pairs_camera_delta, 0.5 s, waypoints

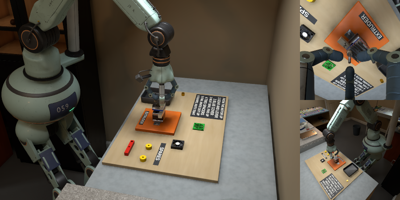R 43 3 1201, 2 87 49, 1 -49 87, 29, tips 0 -22 133, 19 11 133, -19 11 133. Base. Camera 717, -3 -87 -49

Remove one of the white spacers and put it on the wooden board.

position x=+1 y=+17 z=+10 rotation rx=+0.2 ry=+0.2 rz=-0.4 grip=-12 thumb thumb_x=+0 thumb_y=+3 thumb_z=-1 index index_x=-5 index_y=-3 index_z=-1 middle middle_x=+4 middle_y=-2 middle_z=-1 | base forward=+0 left=+0 turn_left=+0.0
